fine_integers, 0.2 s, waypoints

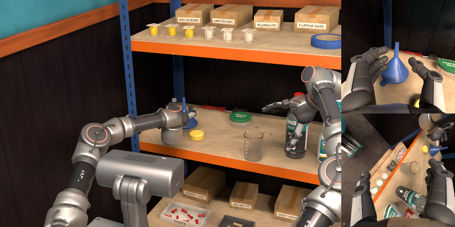R 683 -160 198, 9 66 -74, 58 57 58, 126, tips 0 -75 145, 23 74 147, 0 74 147, -23 74 147. L 923 307 102, 96 27 0, 27 -96 0, 46, tips 0 33 145, 23 -31 147, 0 -31 147, -23 -31 147. Base. Camera -659 -481 839, 81 43 -39, 45 -89 -5
68329,-15964,19787,-9128,-26580,-10598,12610,0,-7532,14508,2303,7367,14673,0,7366,14673,-2303,7365,14673,92306,30702,10219,-20738,-2905,-20763,4602,0,3306,14512,2303,-3066,14657,0,-3065,14657,-2303,-3065,14658,0,0,0

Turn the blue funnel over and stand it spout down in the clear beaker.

68350,-15951,19775,-9130,-26580,-10595,12610,0,-7528,14510,2303,7360,14675,0,7360,14675,-2303,7360,14675,94064,31746,9965,-21009,-2428,-21037,3600,0,2812,14512,2303,-2570,14657,0,-2569,14657,-2303,-2569,14657,-22,-2,0
